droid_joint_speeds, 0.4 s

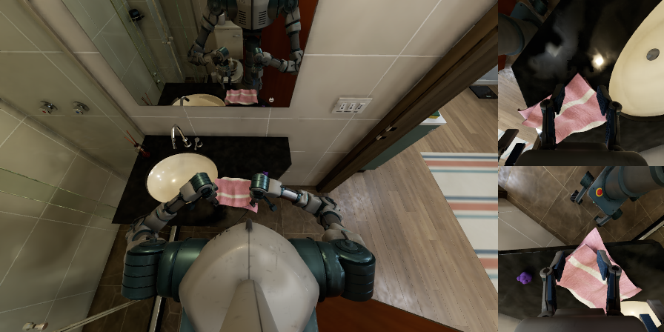R joints 34 21 -63 124 44 -115 36, 293 -44 943, -1 -1 -100, -69 73 0, 55. L joints 17 38 -38 134 45 -115 14, 297 187 947, 0 0 -100, 71 70 0, 56. Torso joints 487. Base. Head 0 62. Camera 51 2 1771, 47 0 -88, 0 -100 0

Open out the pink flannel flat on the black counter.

[0.05, 0.02, -0.15, -0.06, -0.02, 0.14, 0.06, 0.35, 0.02, 0.10, -0.20, -0.05, -0.04, 0.21, 0.07, 0.42, 0.001, 0.000, 0.000, 0.000, 0.00, 0.00]
